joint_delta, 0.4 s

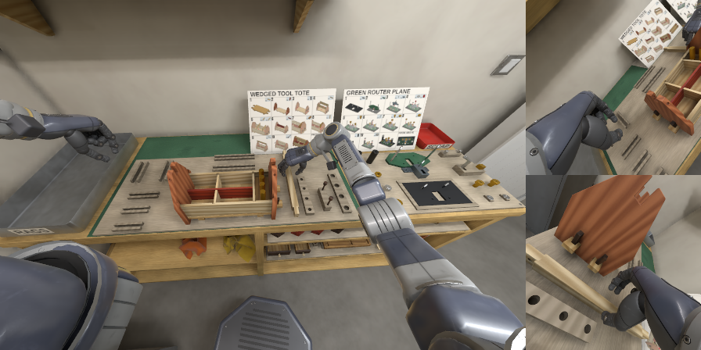R joints 4 64 -35 33 72 -84 -92, 620 -28 69, 12 10 -99, -21 98 8, 41, tips 15 19 124, 24 74 125, 6 75 125, -10 40 66, -21 39 60. L joints 97 80 -51 99 92 -88 -9, 391 463 313, 9 -1 -100, -99 14 -9, 5, tips 15 -32 124, 16 -62 126, 6 -43 74, -10 -41 66, -21 -39 60. Torso joints 623. Base. Head 9 49. Camera 111 13 622, 65 10 -75, 15 -99 0

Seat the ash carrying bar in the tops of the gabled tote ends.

R498495501491498508490501t500499500i500501500m500500500r500500501l500500500 L500500500500500500500501t499500500i500501500m500500500r500500499l500500500 B500500500
